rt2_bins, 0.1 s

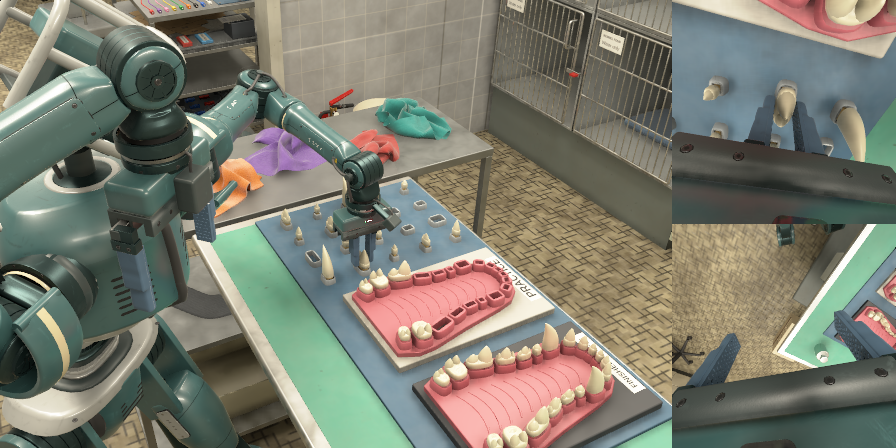R 299 -186 477, 0 0 -100, 0 100 0, 110. L 295 433 40, 0 1 -100, -68 -73 0, 20. Base. Camera 654 -656 910, -29 77 -57, 94 35 -1

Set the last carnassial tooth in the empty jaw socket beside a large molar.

0 128 128 128 128 128 128 0 128 128 130 128 128 128 254 128 128 128
